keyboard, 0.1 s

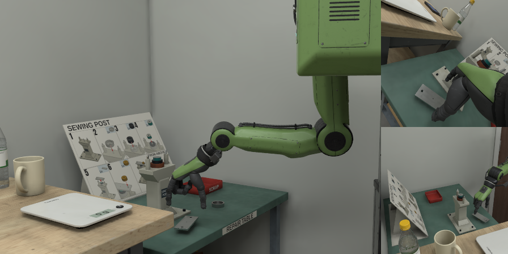R -21 410 1354, -1 100 8, -96 -3 28, 60, tips 15 -4 124, 15 97 125, 7 44 75, -10 40 66. Base. Camera 1265, 0 14 99, 100 2 0

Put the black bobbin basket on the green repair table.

> a2 r16 w2 i2 q2 x18 thumb 0 3 0 index 0 -3 0
